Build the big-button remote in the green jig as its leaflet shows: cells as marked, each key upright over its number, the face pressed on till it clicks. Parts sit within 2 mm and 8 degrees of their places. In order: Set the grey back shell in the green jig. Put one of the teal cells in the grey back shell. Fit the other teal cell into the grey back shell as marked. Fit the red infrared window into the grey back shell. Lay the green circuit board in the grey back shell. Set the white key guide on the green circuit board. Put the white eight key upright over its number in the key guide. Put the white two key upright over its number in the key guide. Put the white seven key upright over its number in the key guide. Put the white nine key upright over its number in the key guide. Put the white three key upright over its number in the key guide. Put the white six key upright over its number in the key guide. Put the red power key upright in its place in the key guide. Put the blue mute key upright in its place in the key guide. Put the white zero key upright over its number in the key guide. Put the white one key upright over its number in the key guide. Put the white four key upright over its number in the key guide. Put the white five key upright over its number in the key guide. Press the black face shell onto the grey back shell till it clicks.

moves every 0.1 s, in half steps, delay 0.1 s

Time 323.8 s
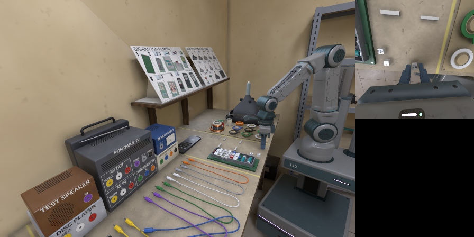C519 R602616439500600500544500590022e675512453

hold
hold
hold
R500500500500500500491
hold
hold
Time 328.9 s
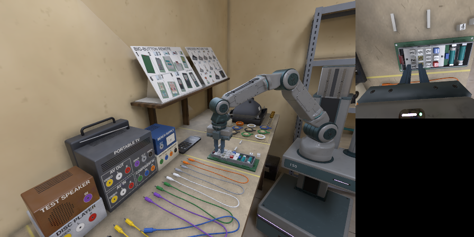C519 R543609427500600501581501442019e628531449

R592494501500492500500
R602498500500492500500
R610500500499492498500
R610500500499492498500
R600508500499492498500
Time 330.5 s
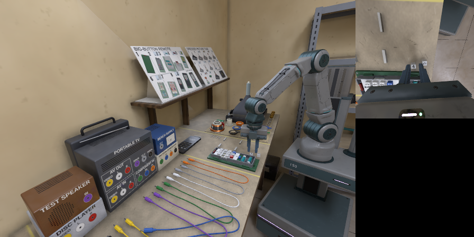C519 R582614427500600500587500451022e657516451

R491514498
R494514500
R498512501
R500508500
hold
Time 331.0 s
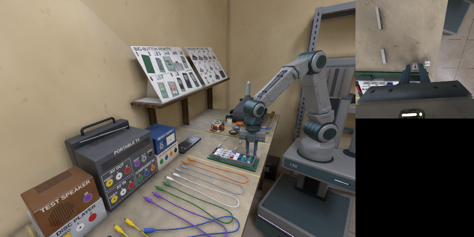C519 R581617426500600500587500451022e655516450

R500500500
hold
hold
R500500500500500500490
hold
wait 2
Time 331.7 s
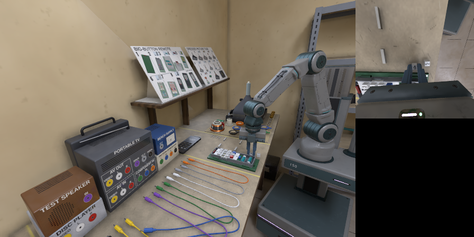C519 R581617426500600500587500451014e655516450

R500498500
R500492500
R500484500
R500476500
R500474500500498500500
R498472499500496500500
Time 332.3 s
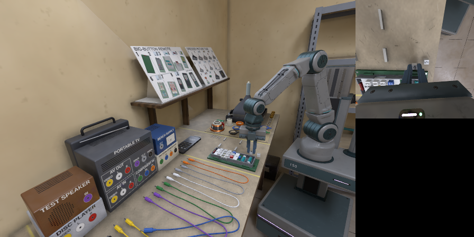C519 R581612426500600500588500452014e656516451

R485472498500484500500
R466468497500462500500
R447474496500440500500
R436484495500424500500
R430494495500418500500
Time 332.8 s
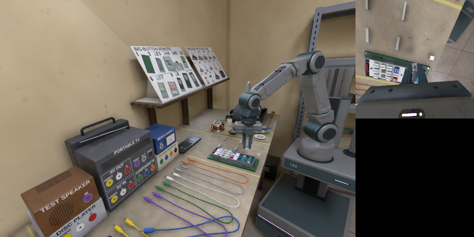C519 R572606426500600500599500487014e651518451

R428498496500414500500
R426500494500414500500e432536515
R427500494500414500500
R428504496501416502500
R432508495501418502500
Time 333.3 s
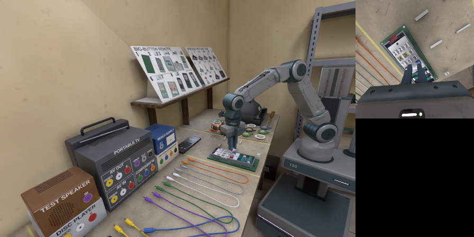C519 R554606425500600501582499557014e634527454

R445516495500434500500
R464520498498458501500
R483516499498478501500
R496508499
hold
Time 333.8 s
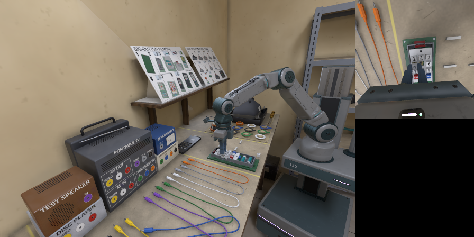C519 R545609424500600500558500581014e625533455

R500500500501502502500
hold
hold
R502504501
R504510501
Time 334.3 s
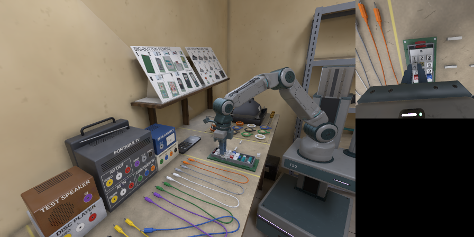C519 R545610424499600501559500581014e626533455

R502514499
R500512500
R500508500
hold
hold
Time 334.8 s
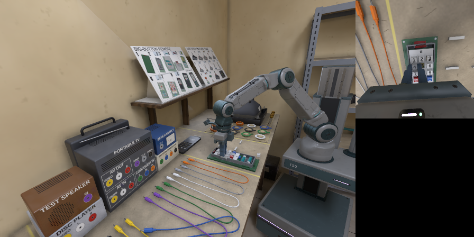C519 R546612424499600501559500581014e626533455

hold
hold
hold
R500500500500500500505
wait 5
R500492500
R502484499
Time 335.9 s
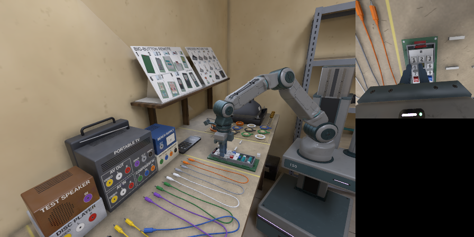C519 R546612424499600501559500581019e626533455

R506480500500506500500
R516484499500516500500
R540488501500538500500
R563492501500560500503
R580494502500578500500
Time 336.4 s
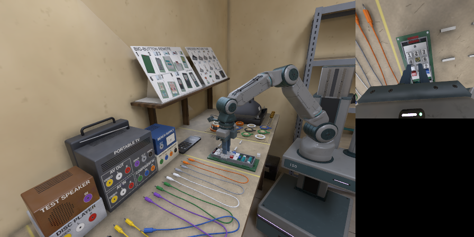C519 R553608424499600501576500565021e633528454

R586498502500584500500
R590500503499588498500
R592500503499588498500
R590500503499588498500
R590500501502586499500
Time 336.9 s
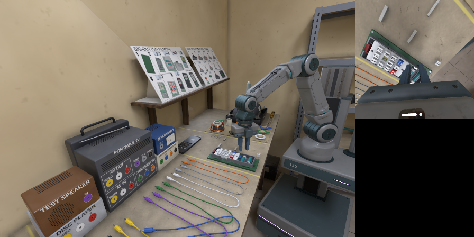C519 R575608425500600500600500496022e653517451

R584508503501582498500
R575516501499574498500
R551522502499552498500
R528522502500526500500
R509516502500508500500
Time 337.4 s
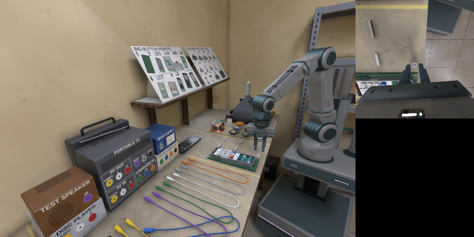C519 R590612425500600500585500447022e665514450

R502506499500502500500
hold
hold
R500500500
R500502500
R495504497500498500500
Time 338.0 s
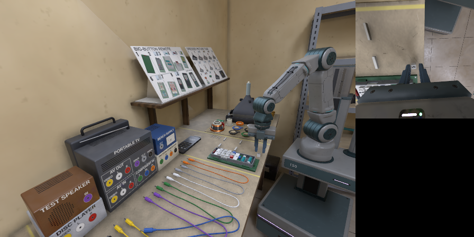C519 R591613425500600500584500446022e665514450

R493508496
R491512496500496500500
R495514497
R498514499
R500510500
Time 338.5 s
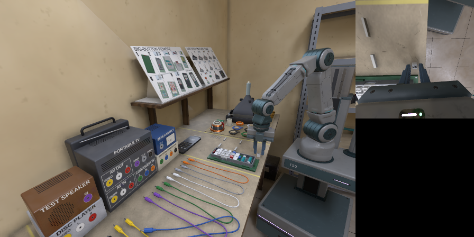C519 R589616424500600500585500448022e662514450

hold
hold
R500500500
hold
R500500500500500500491
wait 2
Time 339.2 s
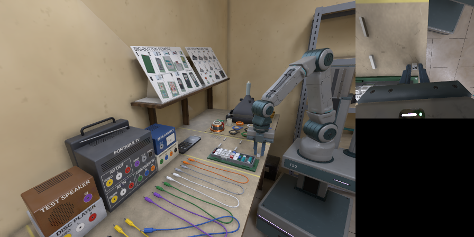C519 R589616424500600500585500448014e661514450

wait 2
R500492500
R500484500
R500474500
R496468499
R478460502
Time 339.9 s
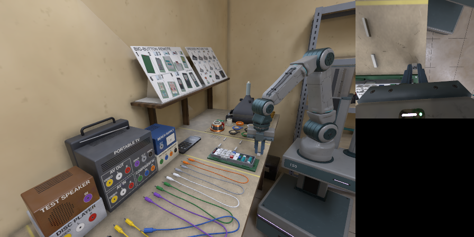C519 R589613424500600500585500448014e663514450

R455458504500502500500
R423470507502504499500
R398484508502506499500
R384496510500506500500
R382500511500506500500e402542505
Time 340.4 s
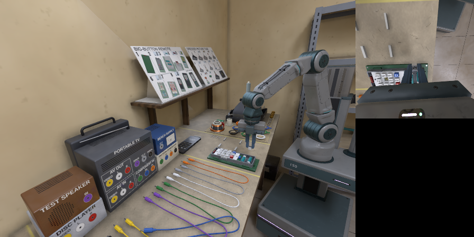C519 R573605426500600501584500445014e649519450

R389506511501506502500e407548504
R399512510501506502500e417548501
R431518507
R461520503
R487516499
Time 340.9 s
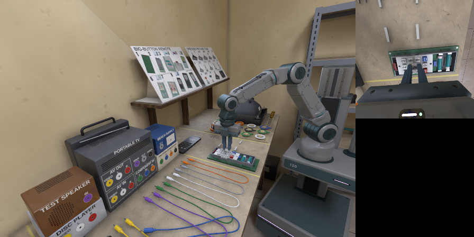C519 R550608428500600501581500442014e631529450

R496506499
R500500500
hold
hold
R501502502
R501504502
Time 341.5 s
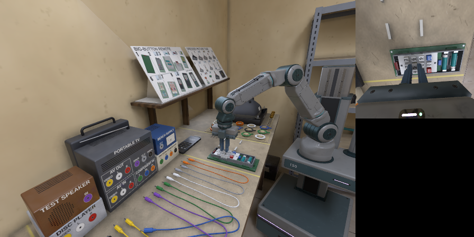C519 R549609428500600501581501442014e631529450

R500506500498500501500
R500506500
R500504500
hold
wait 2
R500500500500500500505
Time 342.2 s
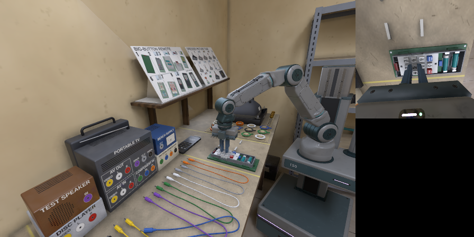C519 R549610429499600500581501442014e631529450

hold
hold
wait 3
R500492500
R498484501500502500500
R491482507497514503500
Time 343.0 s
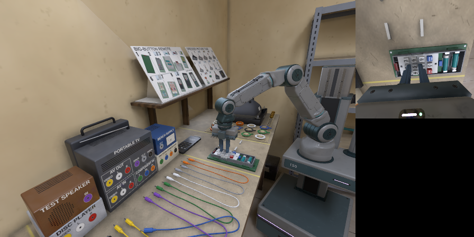C519 R549610429499600500581501442019e631529450

R481484514490532509500
R463484525479558514500
R449478533470578517540
R441476540463590515540
R439474542458590512540
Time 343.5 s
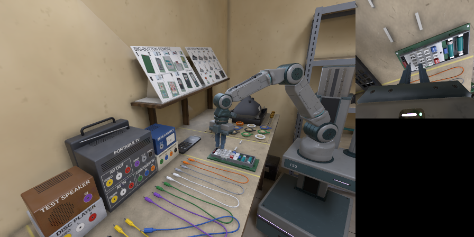C519 R541605434487598487549495413049e633527454

R441476542452590507527
R441478542449588502500
R443480539443584498500
R443480539440582494500
R445482541438578489500
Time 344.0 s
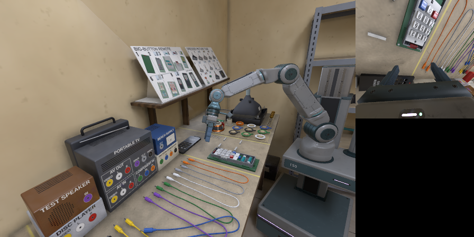C519 R526599444465587464479456413086e632529462

R449486540437574483500
R451494541433570478500
R455500540434568473500
R460508541436566466500
R464518540440564459500
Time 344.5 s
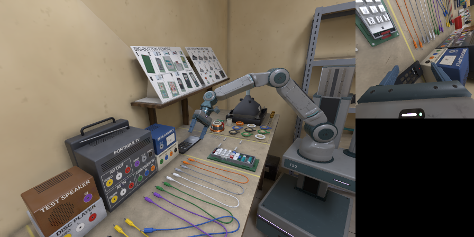C519 R514597454451569447430432476086e626535471

R466530541448562448500
R467540538456560440500
R472550539466560433500
R474554541472560431500
R480546531480548445500
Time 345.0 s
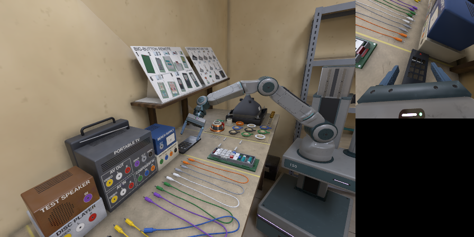C519 R506606465455571446412476541086e613548472

R487534520487534462500
R495516510494518481500
hold
hold
hold
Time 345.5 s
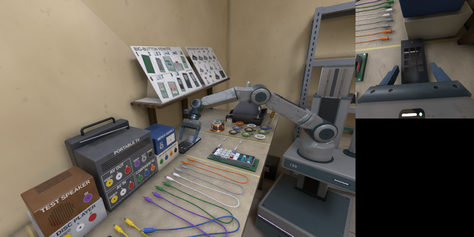C519 R504612468462577448420500560086e609554472

hold
R502502499499500502500
R503506497499498502500
R503514497499498502500
R501520498499498502500
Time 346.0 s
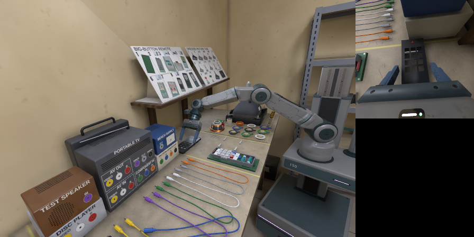C519 R504613468461576447419500559086e609553472

R502518499499500502500
R500512500
R500506500
hold
hold
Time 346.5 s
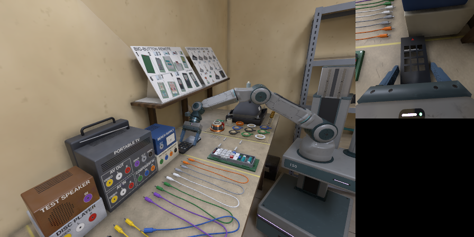C519 R504616468460575447419499559086e609553472

hold
R500500500500500500478
hold
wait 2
R500496500
R500488500
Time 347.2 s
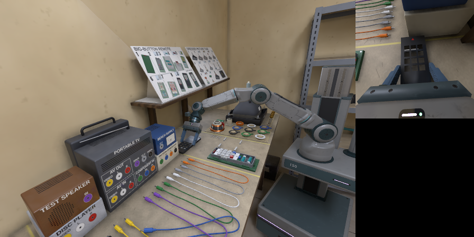C519 R504616468460575447419499559075e609553472

R502478499504496505500
R506474500511488516500
R513466502520478532500
R521456507530468546500
R525446507539460555500
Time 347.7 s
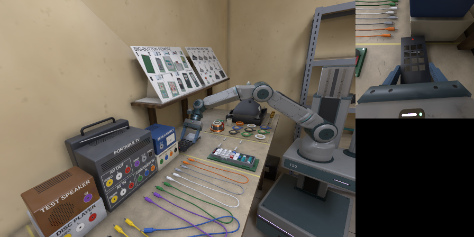C519 R506610468455574450415482550075e616545472

R526444509546458558500
R526442509552456558500
R529438508557454561500
R531436508563452561500e576444511
R534440509570452557500e576450510
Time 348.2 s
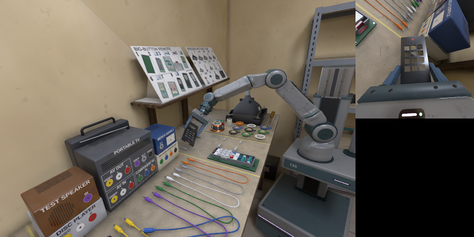C519 R512596470436565460429430498075e633530473

R535444505575454551500e571456500
R535452500578454546500e566462491
R537460498581454541500
R536468496585452534500
R539474491586452525500
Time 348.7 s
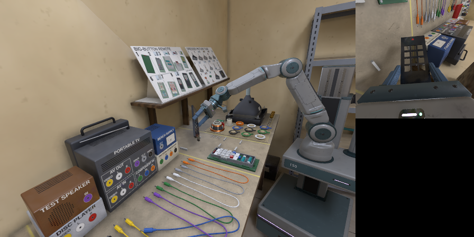C519 R521584471424559473474434429075e649520471

R540482486588454518500
R541490484588452510500
R541496482590450503500
R543500482591448497500
R543504477590448493500
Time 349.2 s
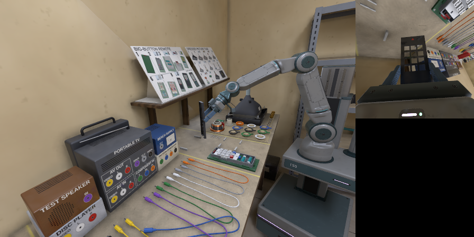C519 R531580467425566489517503402075e659515462

R543506477587446490500
R543508477584444486500
R545512475583442485500
R546516472582442481500
R547524468579440477500
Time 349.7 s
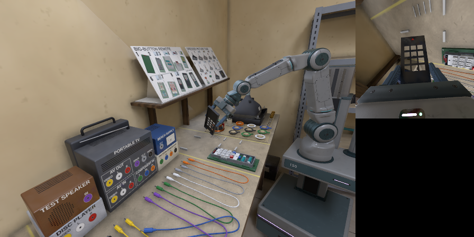C519 R542583461434575508560559446075e666513456

R548530465574438477500
R551538460572436475500
R552546456571436473500
R553550452569436472500
R552554450566436471500
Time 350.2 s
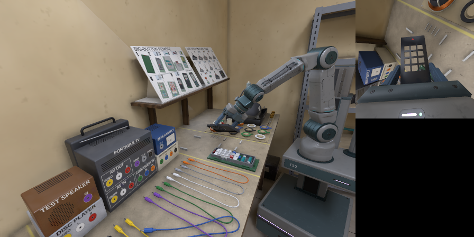C519 R554591452442578524581553525075e668513452

R552556450564438469500
R549556453562442468500
R540548459550452471500
R529536471534466480500
R516520485518480489500
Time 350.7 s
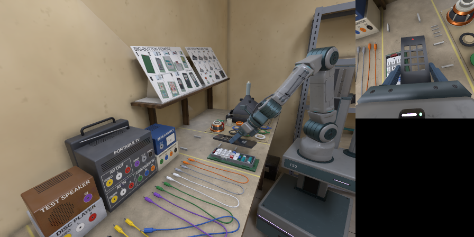C519 R566604440447577537563506578075e665514448

hold
R501502498
R499500498500500500500
hold
hold
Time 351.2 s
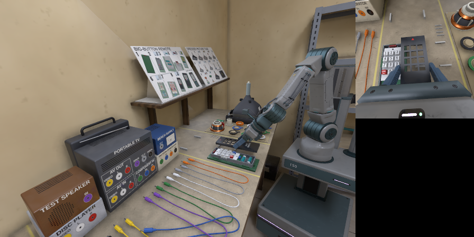C519 R567606438448576538558499581075e664514448

R496500493
R489500482499500502500
R476502465497500503500
R467502451495500505500
R461504443495500505500
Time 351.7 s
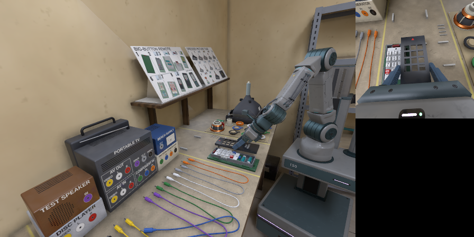C519 R564606434447576537558501581075e660515446

R463504442495500505500e455516488
R471506456
R482508474497500503500
R492512488497500505500
R497514497497500505500
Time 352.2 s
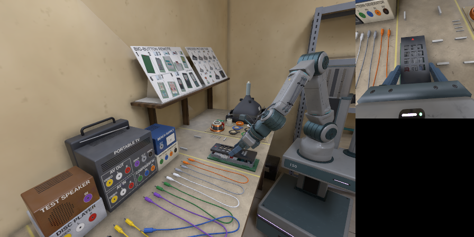C519 R557608423444575535558506581075e652518444

R496512501
R497506503498500501500
R496502501498500499500
R496500499499500496500
R495502497505498495500
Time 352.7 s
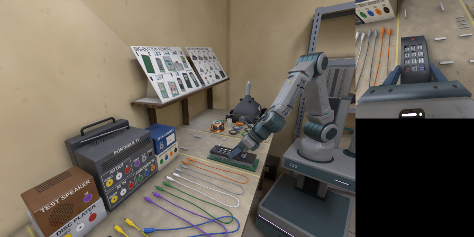C519 R556610423443575533558508581075e651518444

R498506499509500493500
R498510501509500493500
R501514502507500496500
hold
hold
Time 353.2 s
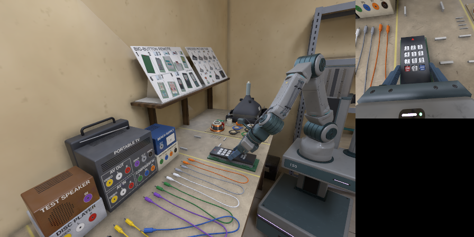C519 R556612423447576537558501581075e648520442

hold
R499510502
R497516503
R495522504499500498500
R493526506
R491528507
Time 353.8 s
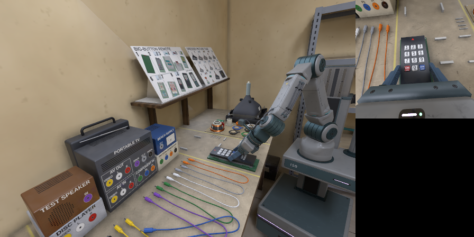C519 R556612423447576538558500581075e647520442

R491530507
R491532507
R491530507
R493522506
R497512503
R499506502
R500502500
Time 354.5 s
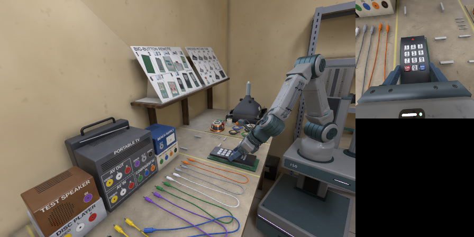C519 R556612423447576538558500581075e648520442

hold
hold
R499502502498500499510
R500502500498500499509
hold
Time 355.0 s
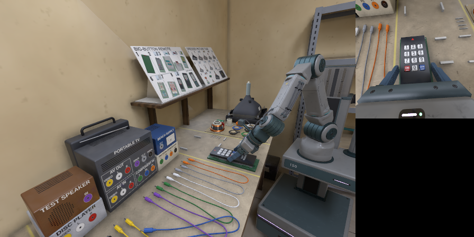C519 R556613423447576538559500581085e648520442

hold
hold
hold
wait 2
R500490500
R499476502
